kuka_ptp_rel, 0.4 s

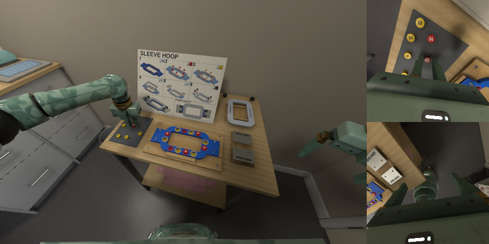R joints 129 100 -106 140 -128 128 -148, 290 -389 157, 0 0 -100, -59 -81 0, 110. L joints 89 40 -90 85 113 -100 76, 552 239 23, 0 0 -100, 0 -100 0, 23. Torso joints 290. Base. Head -1 48. Camera 164 -1 473, 66 -1 -75, -1 -100 0

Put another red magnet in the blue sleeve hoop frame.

L: PTP_REL {A1 0.78, A2 0.25, A3 -0.01, A4 0.55, A5 0.90, A6 -0.78, A7 0.61}
L: GRIP(10.5)
